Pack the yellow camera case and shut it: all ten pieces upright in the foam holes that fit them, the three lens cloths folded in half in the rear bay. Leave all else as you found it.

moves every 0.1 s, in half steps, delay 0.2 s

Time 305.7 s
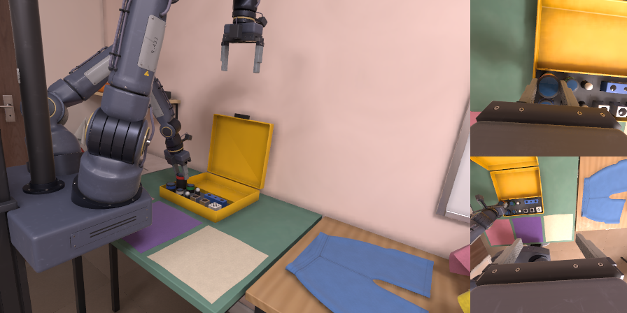C516 R499493470500600500580500440110e452452409 L446607533518596523580500440045e402481506

L499510499
L499510499
L497510500
L499510499
L499508499
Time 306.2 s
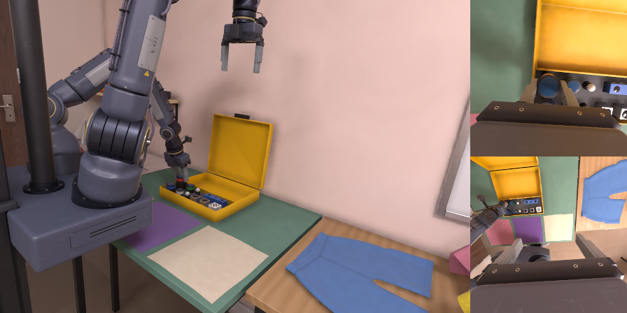C516 R499493470500600500580500440110e452452409 L446610533518596523580500440045e404483505

L499508499
L497506500
hold
L499500499
hold
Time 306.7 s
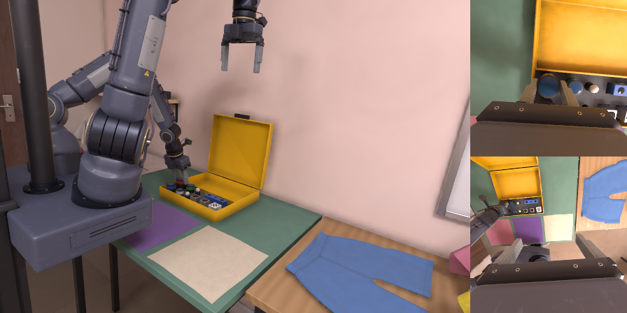C516 R499493470500600500580500440110e452452409 L446612533518596523580500440045e406484505

hold
hold
L497498500500500500510
L497498500500500500506
hold
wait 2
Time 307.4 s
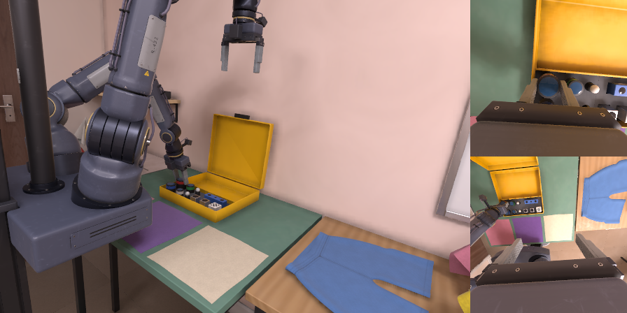C516 R499493470500600500580500440110e452452409 L446612534518596523580500440045e406485505

hold
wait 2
L499492499
L499484499
L499468499
L499456499e462474513
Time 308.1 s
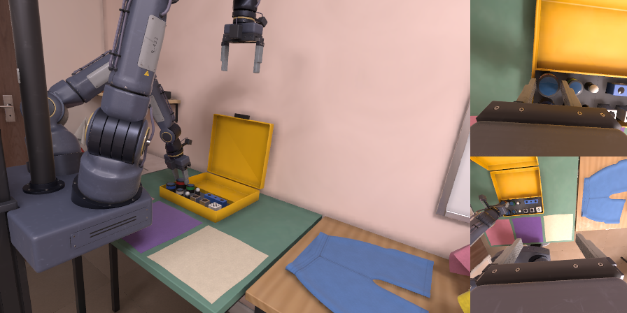C516 R499494470500600500580500440110e452452409 L446610533518596523580500440051e405484505

L499440499497506503500
L496434499493512507500
L496426499490516510500
L496426496487520513500
L496430493486522514500
